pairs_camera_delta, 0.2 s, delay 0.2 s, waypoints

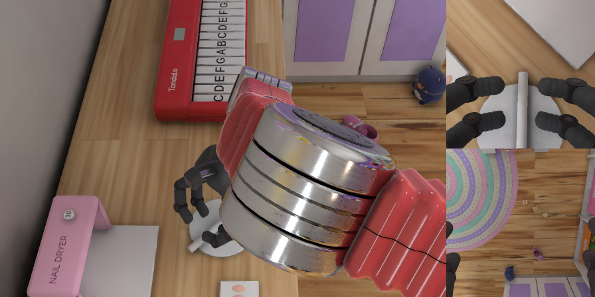R 611 -113 679, 5 62 78, -100 0 6, 126, tips 18 -74 147, 18 74 147, -18 74 147, -18 -74 147. L -31 125 782, -33 81 48, -68 -56 48, 28, tips 18 22 130, 18 -22 130, -18 -22 130, -18 22 130. Camera 735, -5 -62 -78

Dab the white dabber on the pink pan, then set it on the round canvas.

R: position x=+1 y=-1 z=+0 | L: position x=+29 y=-51 z=-40 rotation rx=-0.1 ry=+0.0 rz=+0.0 grip=-1 thumb thumb_x=+0 thumb_y=+0 thumb_z=+1 index index_x=+0 index_y=+0 index_z=+0 middle middle_x=+0 middle_y=+0 middle_z=+0 ring ring_x=+0 ring_y=+0 ring_z=+0
